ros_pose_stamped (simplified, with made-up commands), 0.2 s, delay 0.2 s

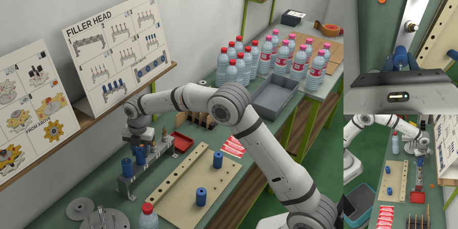R 462 -482 145, 0 0 -100, -87 49 0, 37. Base. Camera 589 449 1084, -21 -75 -63, -96 27 -1
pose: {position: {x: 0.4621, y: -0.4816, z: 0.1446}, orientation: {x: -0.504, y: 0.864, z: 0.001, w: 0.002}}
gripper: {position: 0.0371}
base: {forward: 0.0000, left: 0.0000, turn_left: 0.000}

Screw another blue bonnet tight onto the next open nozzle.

pose: {position: {x: 0.4619, y: -0.4825, z: 0.1445}, orientation: {x: -0.192, y: 0.981, z: 0.002, w: 0.000}}
gripper: {position: 0.0000}
